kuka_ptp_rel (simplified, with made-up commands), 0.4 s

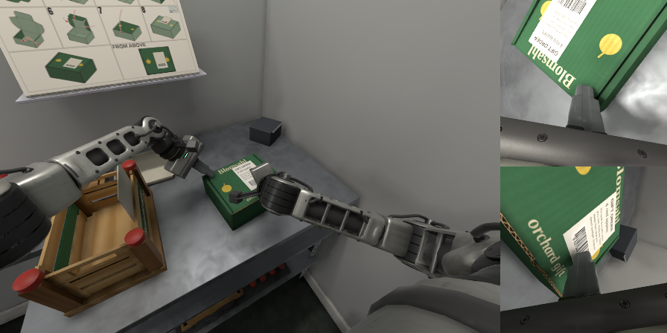R joints 17 40 -41 126 -6 -87 134, 464 -228 100, 76 -23 -61, 65 19 74, 0. L joints 78 -2 -89 35 -64 64 -123, 560 -95 101, -7 -59 -80, -51 71 -48, 0. Torso joints 474. Base. Head -24 41. Camera 117 -34 505, 68 -31 -66, -41 -91 0

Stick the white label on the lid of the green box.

R: PTP_REL {A1 9.44, A2 0.03, A3 5.21, A4 -4.68, A5 8.77, A6 -3.58, A7 -4.45}
R: GRIP(29.6)
L: PTP_REL {A1 4.09, A2 3.44, A3 0.55, A4 5.78, A5 0.45, A6 2.13, A7 4.16}
L: GRIP(24.4)
